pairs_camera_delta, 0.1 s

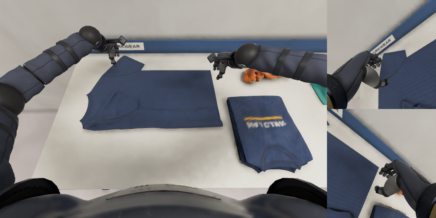R 248 -168 692, 0 47 88, 0 -88 47, 40, tips 15 20 124, 21 75 125, 4 76 125, -12 76 122, -28 78 109. L -234 -245 736, 0 47 88, 0 88 -47, 49, tips 15 -15 125, 21 -79 125, 4 -80 126, -12 -80 121, -27 -82 109. Base. Head 0 60. Camera 1470, 0 -50 -87

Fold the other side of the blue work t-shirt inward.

R: position x=+0 y=-6 z=-2 rotation rx=+0.6 ry=+0.0 rz=+0.0 grip=+2 thumb thumb_x=+0 thumb_y=-2 thumb_z=+0 index index_x=+0 index_y=+1 index_z=+0 middle middle_x=+0 middle_y=+0 middle_z=+0 ring ring_x=+0 ring_y=+0 ring_z=+0 little little_x=+0 little_y=+0 little_z=+0 | L: position x=+0 y=-7 z=-1 rotation rx=+1.1 ry=-0.1 rz=-0.2 grip=+1 thumb thumb_x=+0 thumb_y=+1 thumb_z=+0 index index_x=+0 index_y=-1 index_z=+0 middle middle_x=+0 middle_y=+2 middle_z=-1 ring ring_x=+0 ring_y=+0 ring_z=+0
